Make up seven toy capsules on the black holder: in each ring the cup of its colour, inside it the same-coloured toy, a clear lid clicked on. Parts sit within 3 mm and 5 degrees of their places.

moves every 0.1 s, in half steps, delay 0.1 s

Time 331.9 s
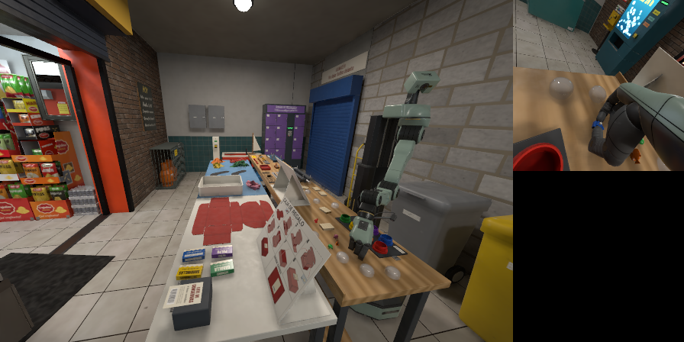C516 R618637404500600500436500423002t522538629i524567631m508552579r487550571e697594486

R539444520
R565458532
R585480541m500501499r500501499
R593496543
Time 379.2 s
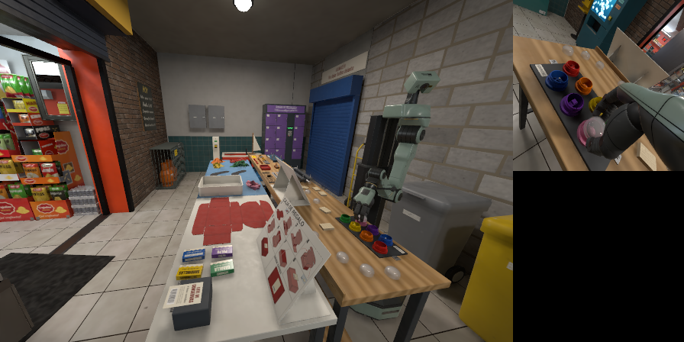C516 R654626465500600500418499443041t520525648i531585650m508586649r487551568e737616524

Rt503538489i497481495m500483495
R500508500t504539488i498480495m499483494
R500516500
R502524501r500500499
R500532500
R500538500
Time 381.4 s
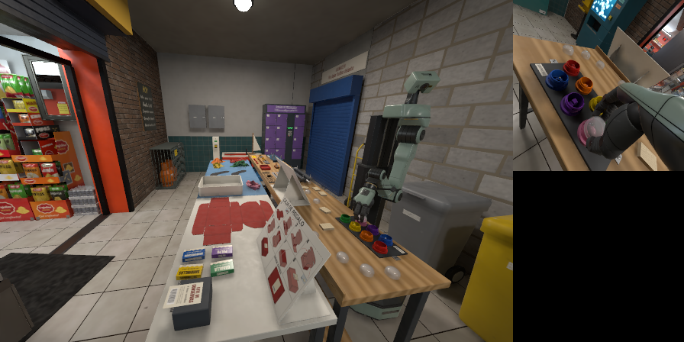C516 R654627465500600500418500443042t519524649i531584650m508585649r487551567e738616524

hold
Ri500501500m500501500
Rt500501500i500501500m500501500
Rt500498500i500503500m500503500
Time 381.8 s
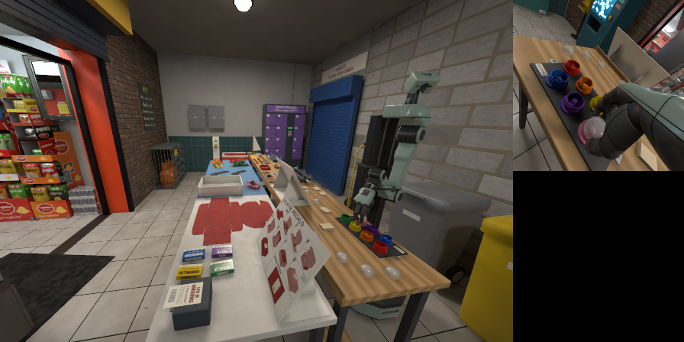C516 R654627465500600500418500443046t519522649i532586650m508587649r487551567e738616524

Rt500496500i500506500m500506501r500499504
Rt500497500m500506501r500497507
Rt501500500i499503500m500503501r500498509
Rt500502500i499500500m500499500r500499507
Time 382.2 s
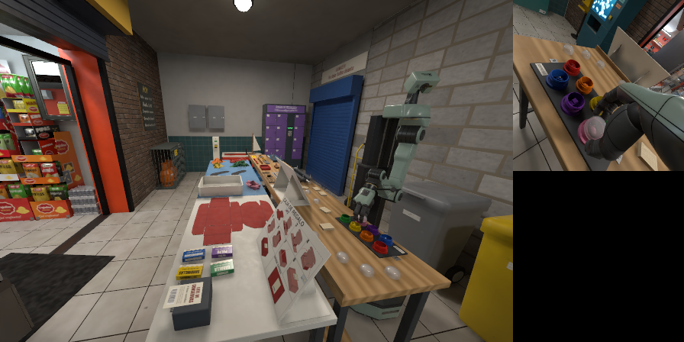C516 R654627465500600500418500443054t519519649i531592650m508593650r487549574e738616524

Rr500500505
Rr500500503
hold
Rr500500501
R500498500t500498500i500502500m500502500
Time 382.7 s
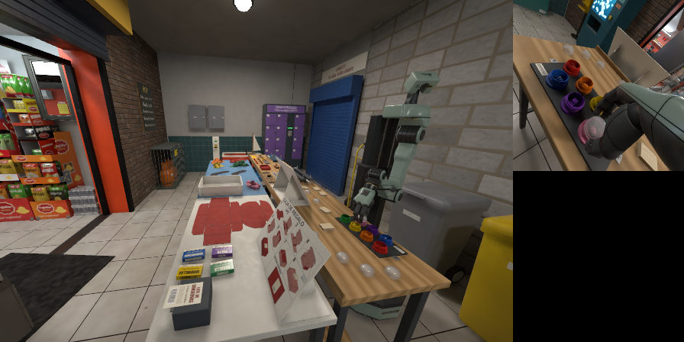C516 R654627465500600500418500443051t519521649i531591650m508591650r487549579e738616524

R498484503t500497500i500503500m500503500
R494472510500504500500i500503500
R482472536500510500500
R467478562500518500500
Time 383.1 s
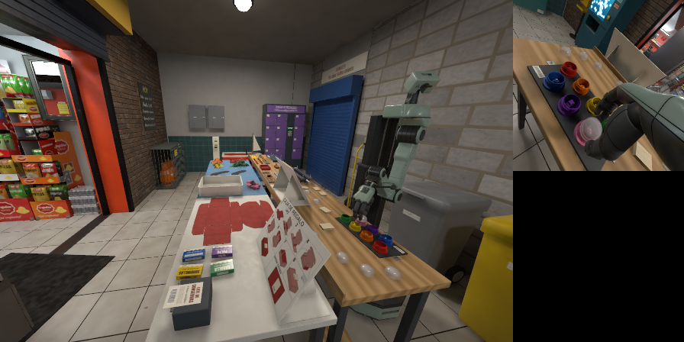C516 R652622469500600500416500446057t519518649i531594650m508594650r487549579e735616523

R458486579500522500500
R455496589501524498500
R453502593501526498500
R451502592502526501500
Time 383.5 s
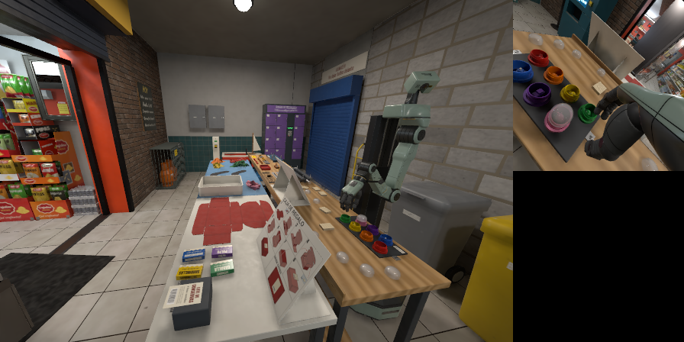C516 R641621487501600499408500462057t519518649i531594650m508594650r487549579e732616524

R452500590502526501500
R451500592502526501500
R451500592502526501500
R451500592502528501500
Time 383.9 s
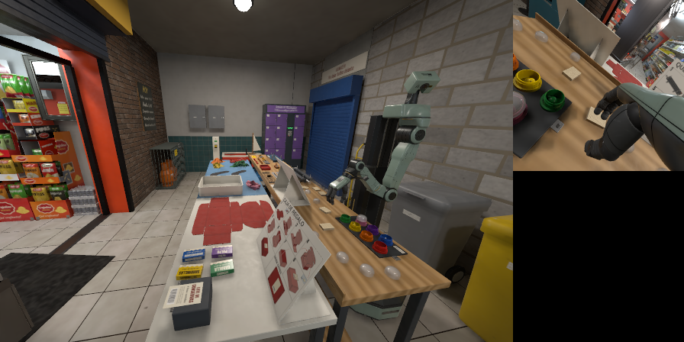C516 R630621507500600499402500481057t519518649i531594650m508594650r487549579e727615526

R452500590502528501500
R454500591503526499500
R455500585502524501500
R461500574502520501500
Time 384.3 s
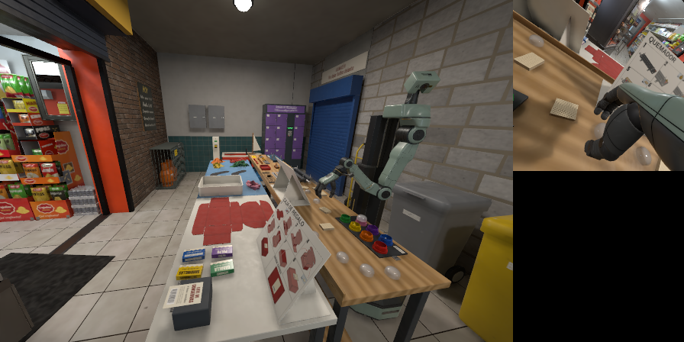C516 R620621527500600499400500500057t519518649i531594650m508594650r487549579e719613529

R471500555502516501500
R481500533502510501500
R492502514502506501500
R498500503
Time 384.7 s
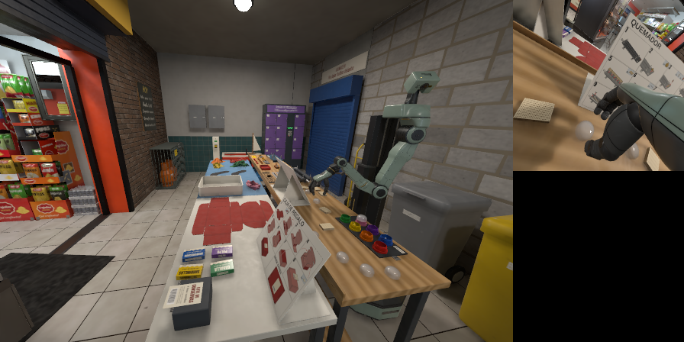C516 R615621535500600499400500509057t519518649i531594650m508594650r487549579e716612531

R500500500502500501500
hold
R500502500
R497514498
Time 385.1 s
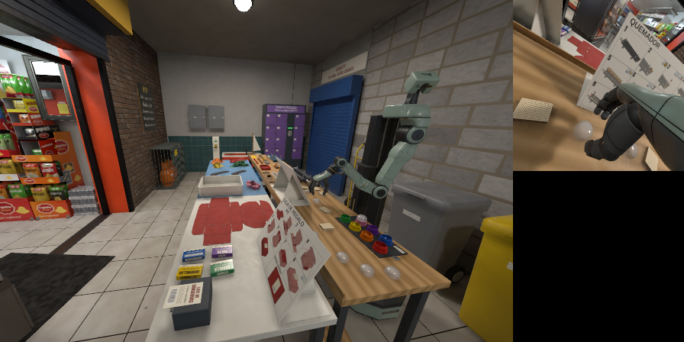C516 R615621535500600500400500509057t519518649i531594650m508594650r487549579e716612531

R491530495
R491544492
R491550492
R495544497
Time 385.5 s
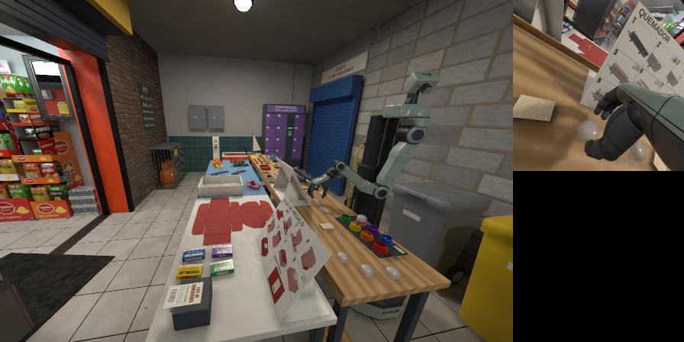C516 R613630534500600500400500509057t519518649i531594650m508594650r487549579e719613530

R498530499
R500516500
hold
hold
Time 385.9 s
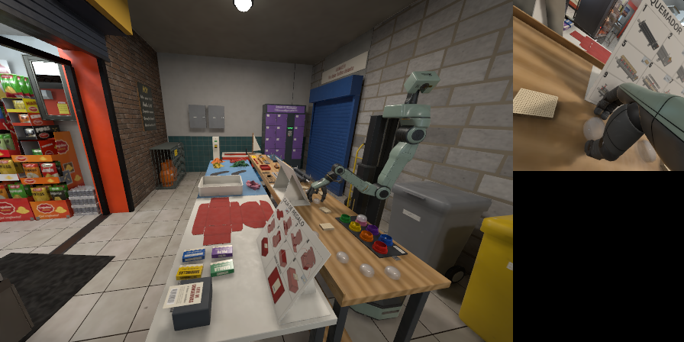C516 R613634534500600500400500509057t519518649i531594650m508594650r487549579e721613530

Rt500503500i500498500m500498500
Rt500506500i500495500m500495500
hold
Rt500505500i500495500m500495500
Rt500504500i500495500m500495500
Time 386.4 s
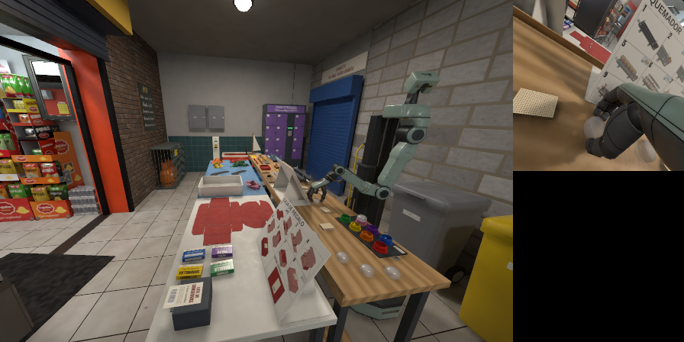C516 R613634534500600500400500509047t519523649i531589650m508589650r487549579e721613530

Rt500499500i500495500
Rt500502500i500499500m500499500
Rt501508499i500498499m500498499r500500498
Rt501516497i499496499m500496498r500500496
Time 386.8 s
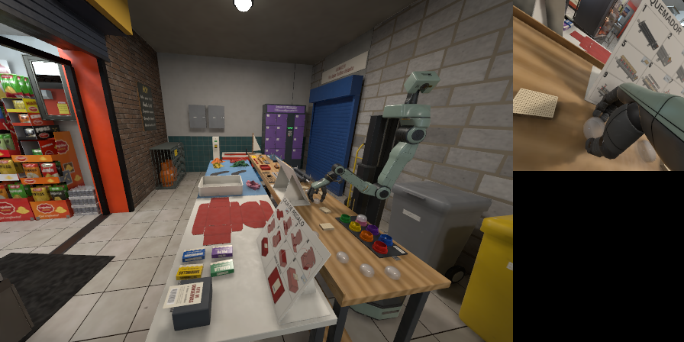C516 R613634534500600500400500509045t519523649i531587650m508587650r487549579e721613530

Rt501516497i499494499m500494498
Rt501515497i499492499m500492498r500500497
Ri499491498r500500497
Rr500500497
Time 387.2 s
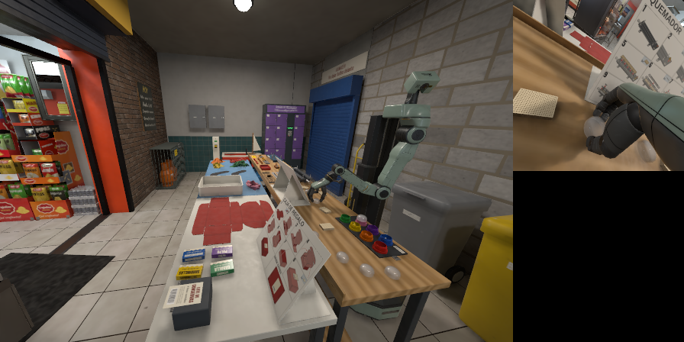C516 R613634534500600500400500509041t520526648i530586650m508587649r487549574e721613530

Rr500500497
Rt500515497i500493499r500501497
R500498500
R500484500r500501497
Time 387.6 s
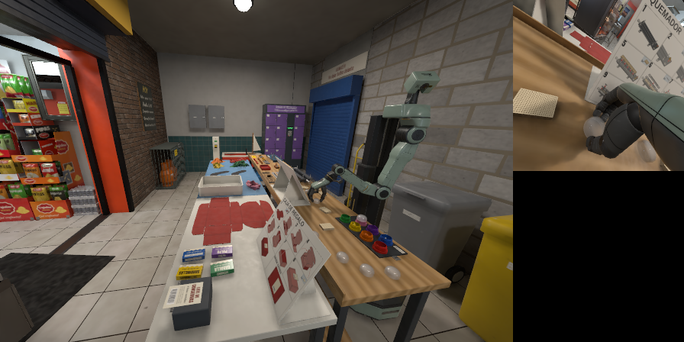C516 R613634534500600500400500509041t519526648i531586650m508586649r487550571e721613530

R501466498
R504446493500498500500
R506434481500494500500t501515497i499493499r500501498
R516442452500488500500
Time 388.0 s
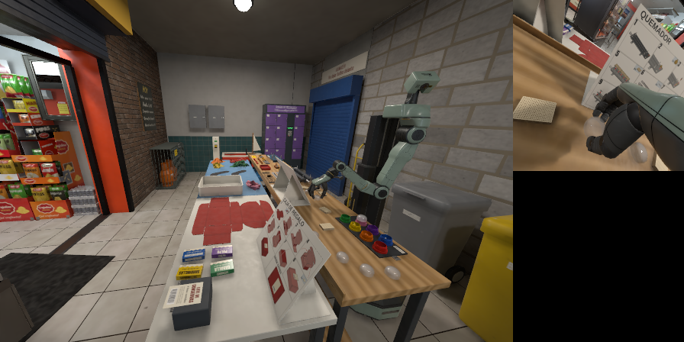C516 R613623532499600500400499507041t519526648i531586650m508586649r487550568e716612530

R524462424501482498500
R528480410501478498500
R531494405498478499500
R533500404498478499500
